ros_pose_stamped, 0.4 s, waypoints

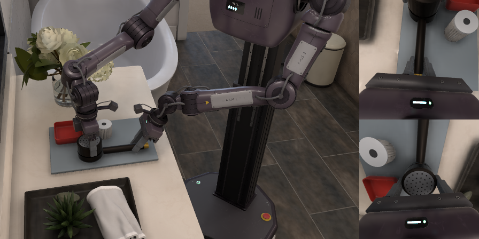R 523 -319 60, 0 0 -100, 55 84 0, 82. L 409 -214 28, 41 -37 -84, -68 -74 0, 24. Base. Camera 1317 484 1057, -68 -39 -62, -54 84 6
right_pose: {position: {x: 0.5232, y: -0.3187, z: 0.0601}, orientation: {x: -0.286, y: -0.958, z: -0.001, w: 0.002}}
right_gripper: {position: 0.0822}
left_pose: {position: {x: 0.4088, y: -0.2141, z: 0.0278}, orientation: {x: 0.893, y: -0.347, z: 0.267, w: 0.104}}
left_gripper: {position: 0.0243}
base: {forward: 0.0000, left: 0.0000, turn_left: 0.000}

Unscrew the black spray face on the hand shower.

right_pose: {position: {x: 0.5228, y: -0.3190, z: 0.0601}, orientation: {x: -0.270, y: -0.963, z: -0.001, w: 0.002}}
right_gripper: {position: 0.0960}
left_pose: {position: {x: 0.4092, y: -0.2138, z: 0.0261}, orientation: {x: 0.894, y: -0.346, z: 0.265, w: 0.102}}
left_gripper: {position: 0.0130}
base: {forward: -0.0001, left: 0.0001, turn_left: 0.000}
